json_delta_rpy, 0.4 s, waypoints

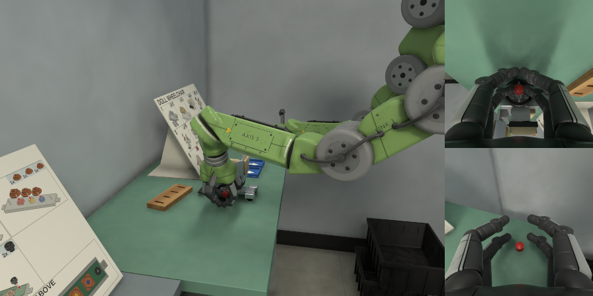R 546 -640 858, 49 -83 -28, -86 -51 1, 29, tips 19 -23 147, 18 22 147, -18 22 147, -18 -22 147. L 551 -21 828, 3 -42 -91, 100 6 0, 0, tips 18 8 146, 18 -6 146, -18 -14 147, -18 15 147. Base. Camera 254 813 1245, 32 -90 -29, -94 -34 -1

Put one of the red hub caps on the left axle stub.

{"right": {"position": {"x": -0.6, "y": 0.2, "z": -29.0}, "rotation": {"roll": 0.1, "pitch": -0.4, "yaw": 0.5}, "grip": 0.24, "thumb": {"thumb_x": 0.0, "thumb_y": -0.1, "thumb_z": 0.0}, "index": {"index_x": 0.0, "index_y": 0.4, "index_z": 0.1}, "middle": {"middle_x": 0.0, "middle_y": 0.4, "middle_z": 0.1}, "ring": {"ring_x": 0.0, "ring_y": -0.4, "ring_z": 0.1}}, "left": {"position": {"x": 0.1, "y": -0.1, "z": -0.1}, "grip": 0.22, "thumb": {"thumb_x": 0.0, "thumb_y": 13.4, "thumb_z": 0.6}, "index": {"index_x": 0.0, "index_y": -14.9, "index_z": 0.5}, "middle": {"middle_x": 0.0, "middle_y": -7.6, "middle_z": -0.6}, "ring": {"ring_x": 0.0, "ring_y": 6.6, "ring_z": -0.5}}, "base": {"forward": -0.1, "left": 0.1, "turn_left": 0.0}}
